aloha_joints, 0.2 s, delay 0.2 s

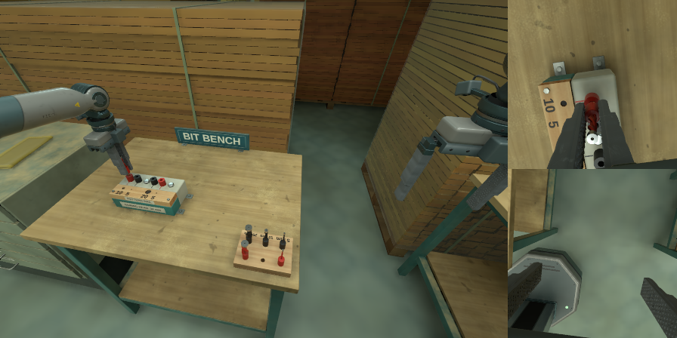R joints 105 57 -83 118 -73 103 -116, 499 -302 280, 0 0 -100, 0 -100 0, 128. L joints 103 63 -111 77 -82 83 -78, 627 566 122, 0 0 -100, 100 0 0, 17. Torso joints 717. Base. Camera 140 16 603, 76 14 -64, 18 -98 0
[1.801, 1.099, -1.932, 1.347, -1.435, 1.440, -1.355, 0.13, 1.836, 0.991, -1.452, 2.059, -1.278, 1.799, -2.030, 1.00, 0.717, 0.000, 0.000, 0.000]

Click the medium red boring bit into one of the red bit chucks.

[1.771, 1.096, -1.932, 1.342, -1.439, 1.410, -1.357, 0.00, 1.835, 0.990, -1.452, 2.057, -1.278, 1.799, -2.031, 1.00, 0.717, 0.000, 0.000, 0.000]
